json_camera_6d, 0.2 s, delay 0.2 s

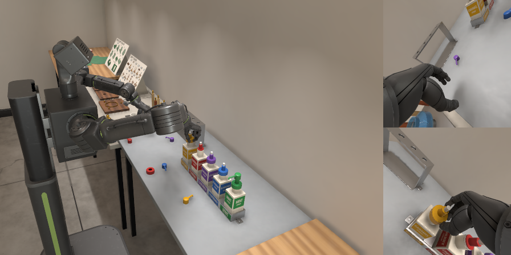R 2 58 1371, -3 89 46, 85 -22 48, 15, tips 11 24 104, 21 60 106, 4 44 101, -9 36 47, -18 35 42. L -267 -38 1676, -4 89 45, -100 -5 1, 45, tips 12 -11 104, 20 -68 105, 5 -68 106, -8 -34 55, -18 -33 50. Base. Camera 829, 4 -89 -45
{"right": {"position": [0.002, 0.058, 1.371], "rotation": [-0.530, -0.402, 0.747, 0.847, -0.218, 0.484], "gripper": 0.015, "thumb": [0.011, 0.024, 0.104], "index": [0.021, 0.060, 0.106], "middle": [0.004, 0.044, 0.101], "ring": [-0.009, 0.036, 0.047], "little": [-0.018, 0.035, 0.042]}, "left": {"position": [-0.267, -0.038, 1.676], "rotation": [-0.032, 0.453, -0.891, -0.999, -0.051, 0.010], "gripper": 0.045, "thumb": [0.012, -0.011, 0.104], "index": [0.020, -0.068, 0.105], "middle": [0.005, -0.068, 0.106], "ring": [-0.008, -0.034, 0.055], "little": [-0.018, -0.033, 0.050]}, "base": [0.000, 0.000, 0.000]}

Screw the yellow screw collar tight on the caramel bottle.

{"right": {"position": [0.000, 0.058, 1.374], "rotation": [-0.523, -0.406, 0.749, 0.851, -0.207, 0.482], "gripper": 0.020, "thumb": [0.011, 0.021, 0.104], "index": [0.021, 0.062, 0.106], "middle": [0.004, 0.048, 0.102], "ring": [-0.009, 0.036, 0.047], "little": [-0.018, 0.036, 0.042]}, "left": {"position": [-0.267, -0.038, 1.676], "rotation": [-0.032, 0.452, -0.892, -0.999, -0.051, 0.010], "gripper": 0.045, "thumb": [0.012, -0.010, 0.104], "index": [0.020, -0.068, 0.105], "middle": [0.005, -0.068, 0.106], "ring": [-0.008, -0.034, 0.055], "little": [-0.018, -0.033, 0.050]}, "base": [0.000, 0.000, 0.000]}
